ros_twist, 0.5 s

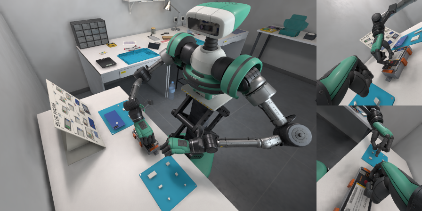R 459 46 841, -3 7 -100, 0 100 7, 5, tips 18 32 106, 18 62 108, 7 43 74, -10 40 66, -22 39 59. L 447 159 878, 45 -36 -82, -63 52 -58, 0, tips 21 -44 80, 18 -45 123, 6 -44 74, -10 -40 66, -23 -39 60. Base. Camera 719 471 1527, -45 -60 -66, -81 59 2

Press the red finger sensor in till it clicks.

right_twist: {linear: {x: 0.001, y: -0.001, z: 0.039}, angular: {x: 0.00, y: 0.00, z: 0.00}}
right_gripper: {position: 0.005}
right_thumb: {thumb_x: 0.000, thumb_y: 0.000, thumb_z: 0.000}
right_index: {index_x: 0.000, index_y: 0.000, index_z: 0.000}
right_middle: {middle_x: 0.000, middle_y: 0.000, middle_z: 0.000}
right_ring: {ring_x: 0.000, ring_y: 0.000, ring_z: 0.000}
right_little: {little_x: 0.000, little_y: 0.000, little_z: 0.000}
left_twist: {linear: {x: 0.000, y: 0.000, z: 0.000}, angular: {x: 0.00, y: 0.00, z: 0.00}}
left_gripper: {position: 0.000}
left_thumb: {thumb_x: 0.000, thumb_y: 0.000, thumb_z: 0.000}
left_index: {index_x: 0.000, index_y: 0.000, index_z: 0.000}
left_middle: {middle_x: 0.000, middle_y: 0.000, middle_z: 0.000}
left_ring: {ring_x: 0.000, ring_y: 0.000, ring_z: 0.000}
left_little: {little_x: 0.000, little_y: 0.000, little_z: 0.000}
cmd_vel: {linear: {x: 0.000, y: 0.000}, angular: {z: 0.000}}
